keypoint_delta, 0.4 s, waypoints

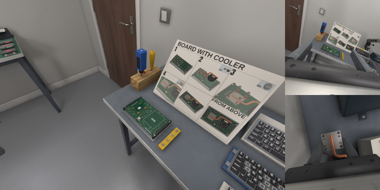R 753 459 154, 29 90 -33, -74 0 -67, 55. L -305 235 120, 67 7 74, 74 -18 -65, 110. Base. Head -10 45. Camera 504, 0 71 71, 100 0 0

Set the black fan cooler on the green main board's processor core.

R473409509486505504512499507 L500500500 B500500500 E499500
